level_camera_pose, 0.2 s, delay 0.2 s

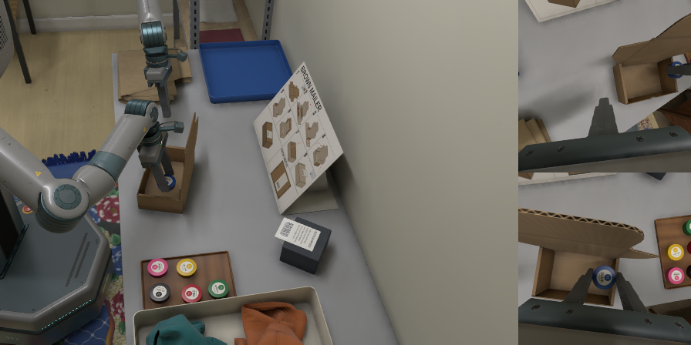R -166 1203 1034, 22 98 -2, -9 0 -100, 54. L -196 1181 1300, 15 95 -27, -11 -26 -96, 0. Base. Camera 2092, 7 74 67, 100 -9 0
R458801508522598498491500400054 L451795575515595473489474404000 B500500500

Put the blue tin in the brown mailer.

R464804535522597498491500400049
